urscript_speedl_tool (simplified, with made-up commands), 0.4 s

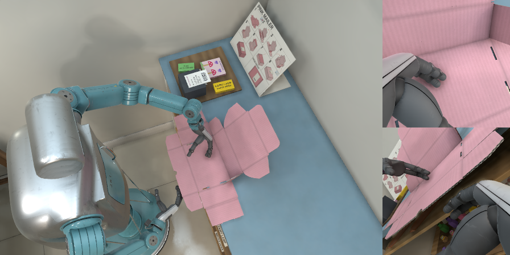R -162 1373 362, -20 5 98, 97 17 19, 78, tips 15 1 125, 21 93 126, 4 93 125. L -15 1297 502, -32 60 -74, -73 -65 -22, 96, tips 15 12 123, 21 -105 124, 4 -104 126. Base. Camera 1354, -4 90 44, 100 4 0

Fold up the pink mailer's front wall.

right: speedl(in_tool([0.083, 0.037, 0.013, 0.00, 0.00, 0.00]), a=5)
right: rq_move(47)
right: set_thumb([0.000, 0.000, 0.000])
right: set_index([0.000, 0.000, 0.000])
right: set_middle([0.000, 0.000, 0.000])
left: speedl(in_tool([0.000, 0.000, 0.000, 0.00, 0.00, 0.00]), a=5)
left: rq_move(0)
left: set_thumb([0.000, 0.000, 0.000])
left: set_index([0.000, 0.000, 0.000])
left: set_middle([0.000, -0.006, -0.003])
set_base([0.000, 0.000, 0.000])
